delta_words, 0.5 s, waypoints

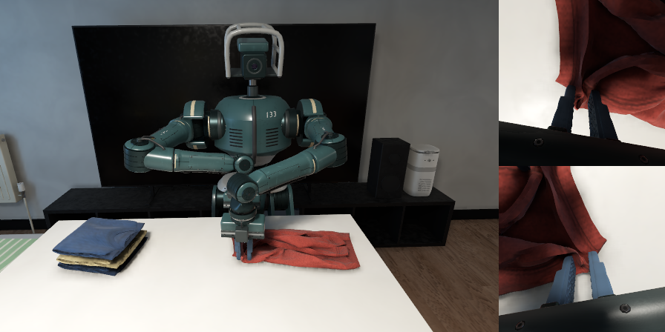R -28 506 837, -2 98 -21, -99 0 10, 18. L -19 506 709, 1 99 10, 100 0 -9, 18. Base. Camera 1373, 0 33 94, 100 1 0

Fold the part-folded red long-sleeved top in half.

R right 7 down 2 near 1 tipaway 0 close 11 L right 7 down 2 near 1 tipaway 0 close 11 B500500500
